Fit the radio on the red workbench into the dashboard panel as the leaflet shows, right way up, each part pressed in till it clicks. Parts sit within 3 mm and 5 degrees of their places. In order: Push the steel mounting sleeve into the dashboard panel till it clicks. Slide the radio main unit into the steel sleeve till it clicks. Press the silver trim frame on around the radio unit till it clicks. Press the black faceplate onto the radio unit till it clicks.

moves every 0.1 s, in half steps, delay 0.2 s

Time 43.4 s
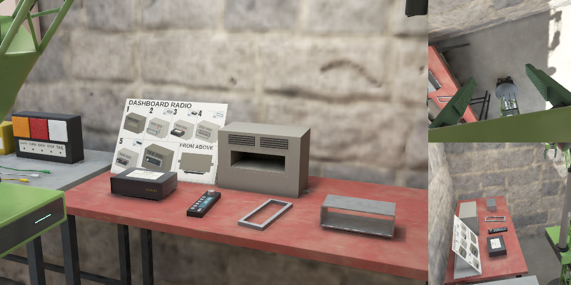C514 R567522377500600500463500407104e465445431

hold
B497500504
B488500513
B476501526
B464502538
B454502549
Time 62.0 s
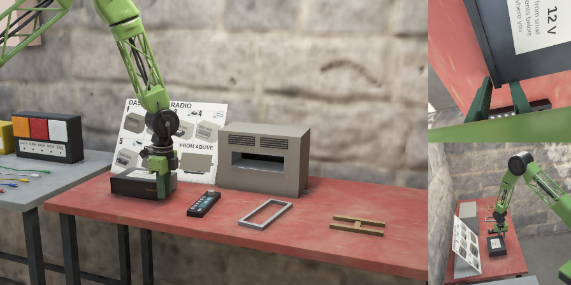C514 R465634596500600500535500594031e422465576

R490504503
hold
hold
hold
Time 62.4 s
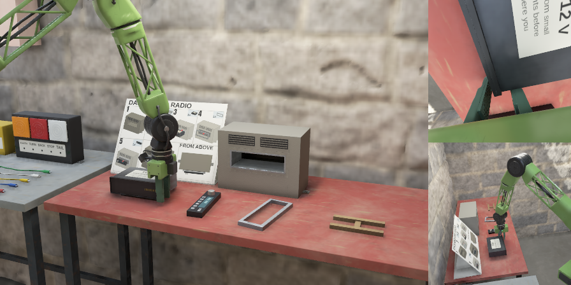C514 R464635596500600500535500594031e423466577

R500500500500498500469
hold
hold
hold
hold
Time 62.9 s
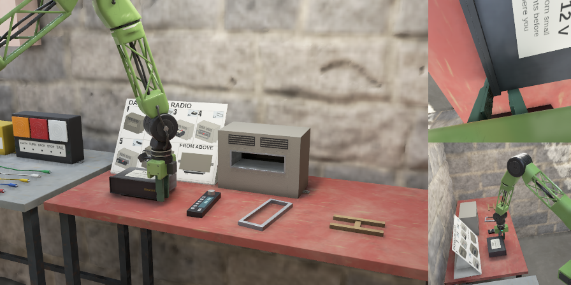C514 R464635596500600500534500594011e423466577

hold
hold
hold
R500496502
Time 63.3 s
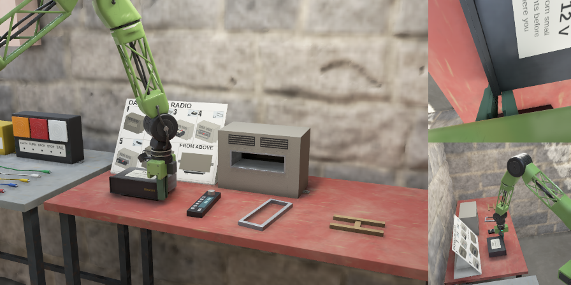C514 R464635596500600500534500594008e423466577

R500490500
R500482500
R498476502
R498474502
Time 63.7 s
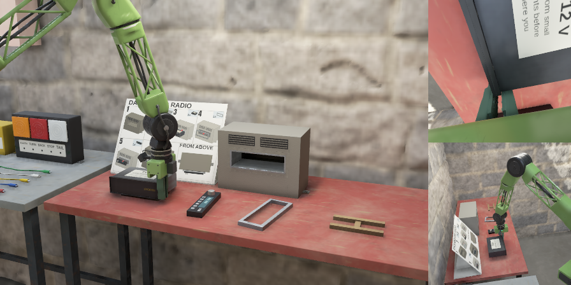C514 R464634596501600499534501594008e422464578

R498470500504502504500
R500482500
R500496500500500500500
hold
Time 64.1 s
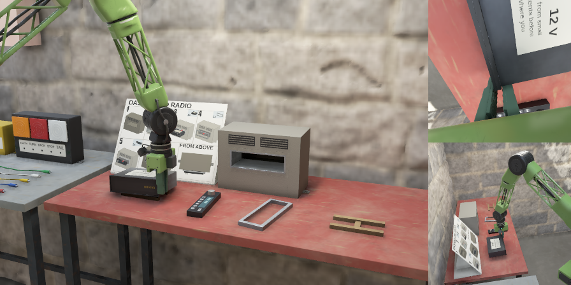C514 R464629596500600500535500594011e419461576

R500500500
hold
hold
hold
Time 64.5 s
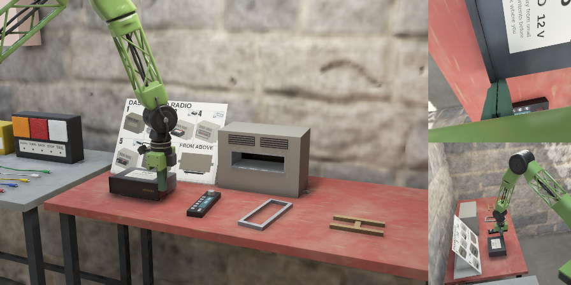C514 R464629597500600500534500594000e419461576

R502494498500512504540
R506486497499528510540
R510482495501540516540
R508480497500548522540
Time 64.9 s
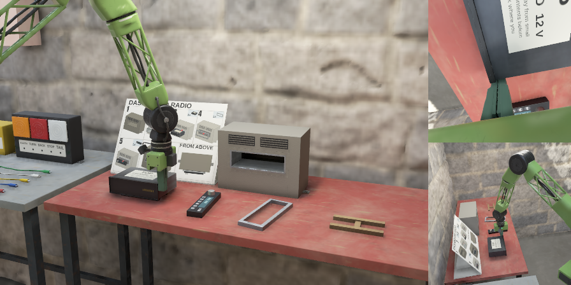C514 R464628596498600500541501591005e420461575

R508478499500556528540
R508478501499558530540
R508478503501558532540
R505478507503558534537
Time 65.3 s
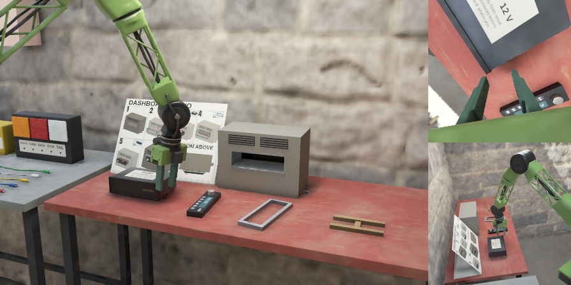C514 R466623596481598503571512570060e424463570

R506478505503556538500
R505478507502554540500
R505476508502552542500
R505474508504550545500
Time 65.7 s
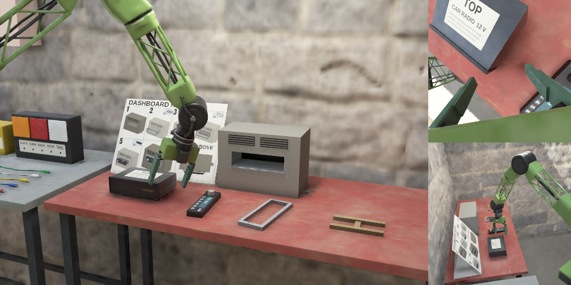C514 R467619597460590517588533535104e430468564

R507476509506546549500
R509474511506544551500
R509472511505542553500
R509468513507540555500
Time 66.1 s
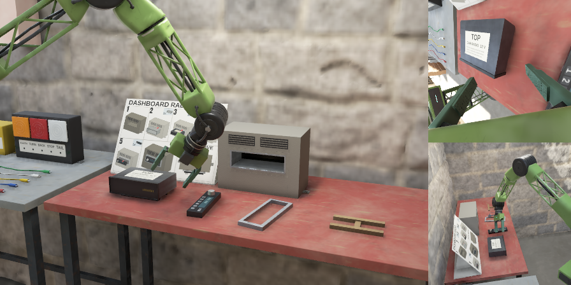C514 R469613599441572537579562504104e439477556

R513468513509534557500
R513466515509530559500
R511472517509524555500
R506480519510518547500
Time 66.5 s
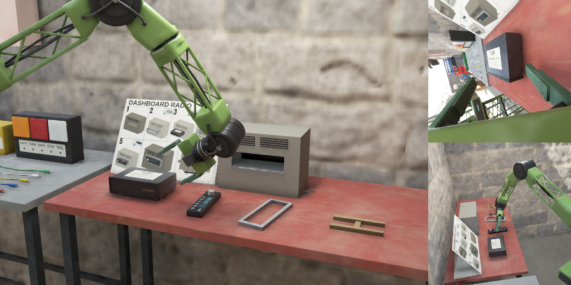C514 R471606602430543557546588489104e447488550

R500492518509510539500
R495500512506506529500
R495502506503504516500
hold
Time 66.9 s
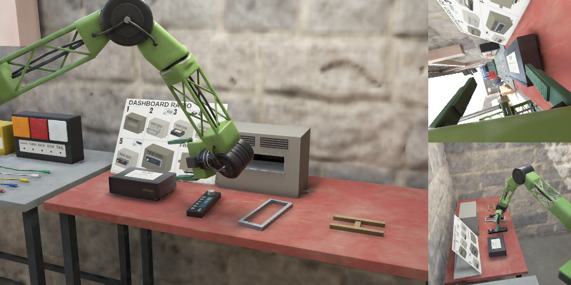C514 R472602605428517567514599491104e452498550

hold
hold
R491518509
R484536517
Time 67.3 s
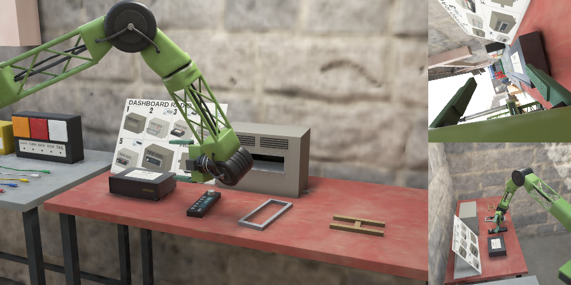C514 R472602606428513568509599491104e453499550

R482544521
R484544517
R487544513
R491540509
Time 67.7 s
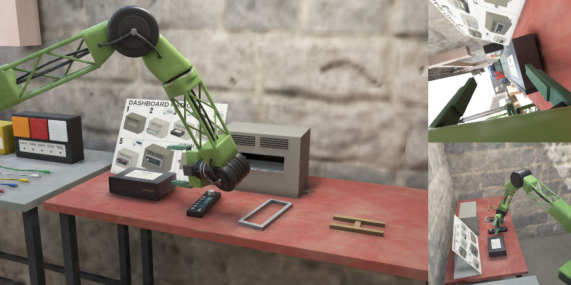C514 R469609609428513568509599491104e455504554

R495532506
R498526504
R498514502
R500504500
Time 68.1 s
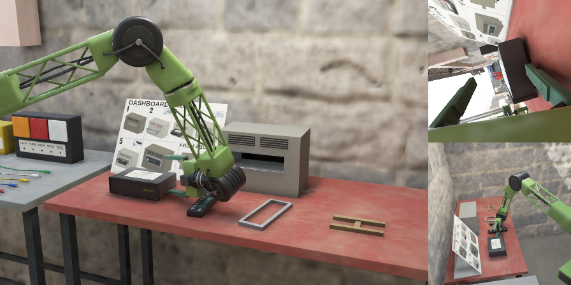C514 R467617611428513568509599491104e457510555

hold
hold
hold
R500500498
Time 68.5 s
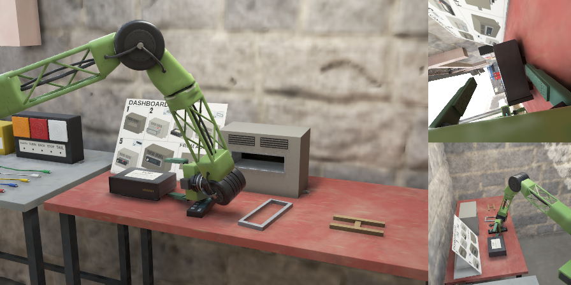C514 R467619611428513568509599491104e457510555

R502502498
R502504498
R500506500
R500506500
R500506500
R500506500
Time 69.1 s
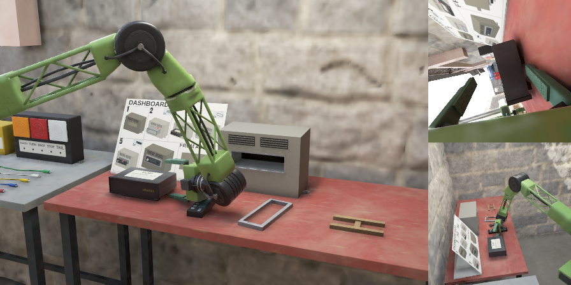C514 R467619611428513568509599491104e457511555

R500500500
hold
hold
hold
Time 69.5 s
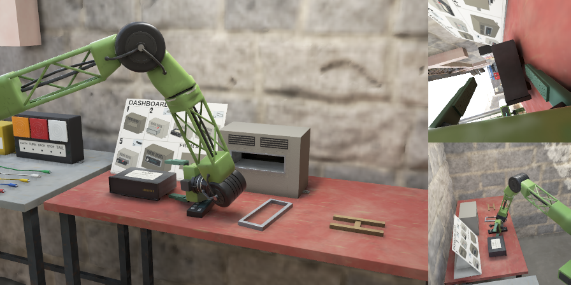C514 R468619611428512568509599491104e457511555

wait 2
R491502507
R485502515
R482500519
R484500517
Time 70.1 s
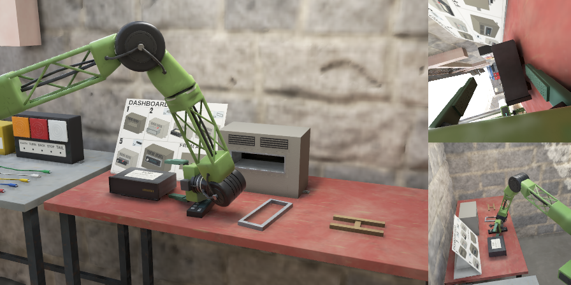C514 R466619611428513568509599491103e457510556

R489502509
R496502504500500500460
R496502504500500500460
R491502507500498500460
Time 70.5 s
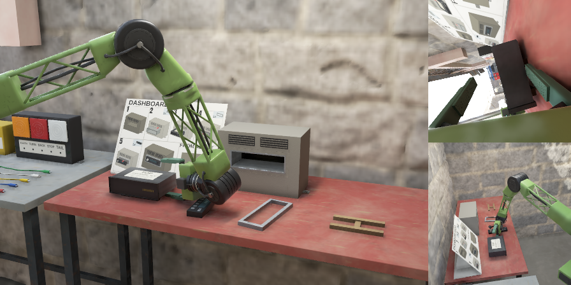C514 R464619614428513568510599491103e456510558

R491498507500498500460
R493498507500500500460
R496500504500500502460
R500500500500500502460
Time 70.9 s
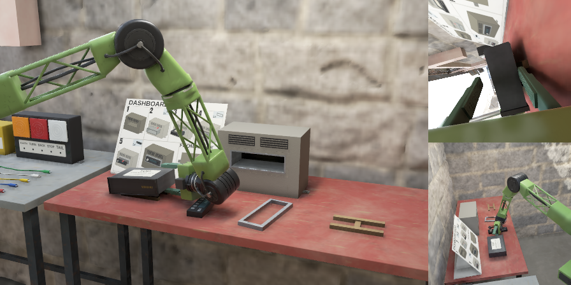C514 R462620615428513568510599491059e455509559

R500500500500500500490
R500498500500500500490
R500498498500500500490
hold
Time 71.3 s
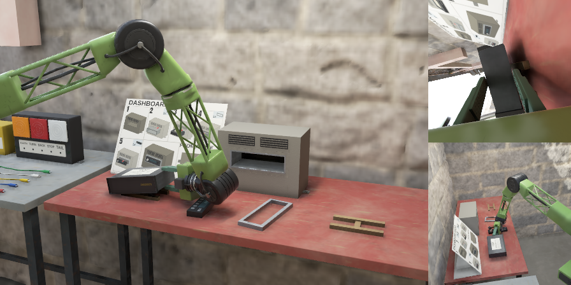C514 R462620616428513568509599491051e456510560

hold
hold
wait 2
R502494500500500502500
R502490500502500504500
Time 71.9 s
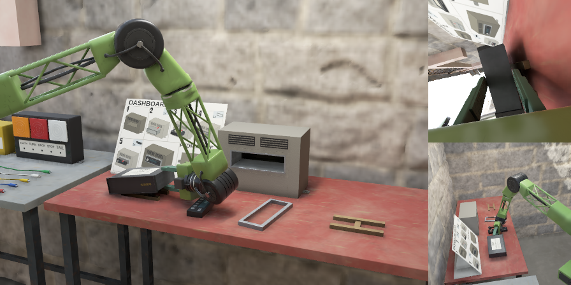C514 R462620616428513568510599491051e455509559

R500486500503500506500
R500486498505502508500
R502484498507502511500
R504486498507502513500
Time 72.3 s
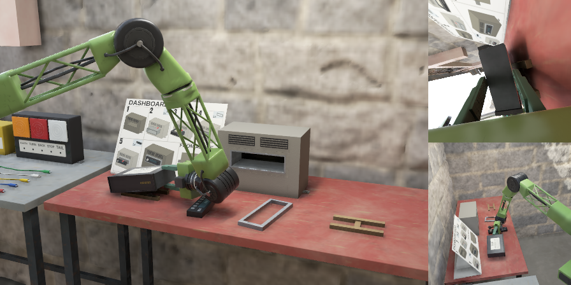C514 R462618616427511568508599492051e455509559

R504488498505500514500
R502488498505500512500
R502488498505500510500
R504490498505500510500
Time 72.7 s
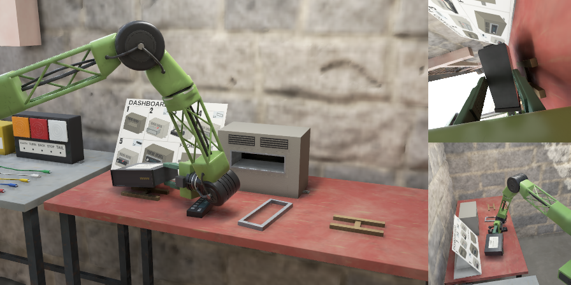C514 R463616615427504569501600495051e456511559

R504490496507500511500
R504494496505500508500
R502496498503500506500
hold
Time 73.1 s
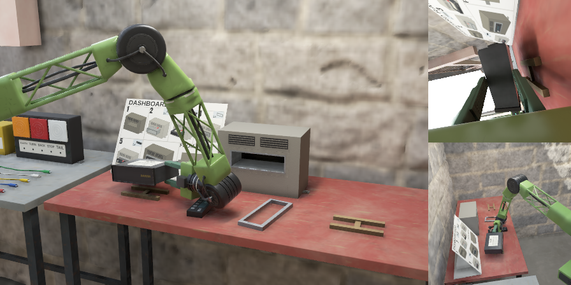C514 R464614614427499569496600497051e457513558

hold
R500496500504500504500
hold
hold
R496496498502498502500
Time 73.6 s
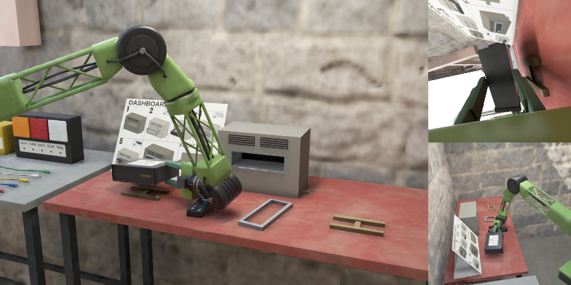C514 R464614614427498569495600498051e457514558

R492498495502494498500
R492498495502490496500
R493500493501488494500
R491502493501488494500
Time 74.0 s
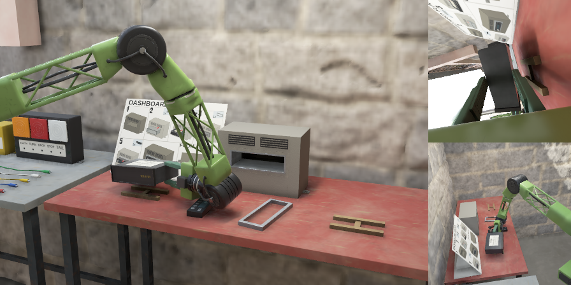C514 R463615614425501566498600497051e457513559

R491500493501488494500
R492502495500488496500
R494502495502490496500
R496504498502494498500
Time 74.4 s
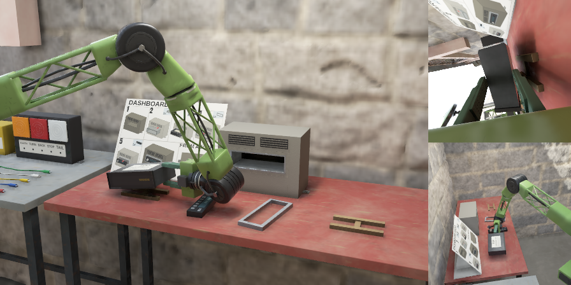C514 R462616612419508558507600496051e456511561

R496506498498496498540
R498504500498496498540
R500502500500498500540
R502504500500500502537
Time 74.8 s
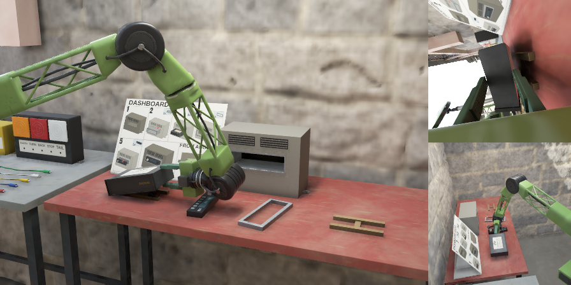C514 R461617611417512554511599495060e455511562

R504504498
R506506497498500502500
R506506497
R506506497
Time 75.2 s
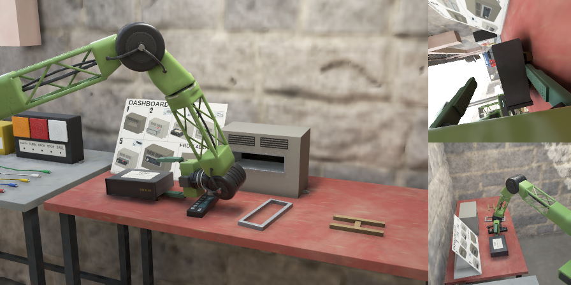C514 R462618611416512553511599494104e456512562

R504504498498500502500
R502502498
R502500498
R506500497
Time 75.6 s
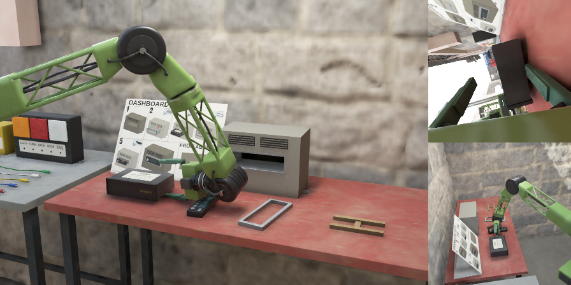C514 R463619611416512553510599493103e457514562

R508500495500500498500
R513500491498500496500
R515498489
R517484489498500498500
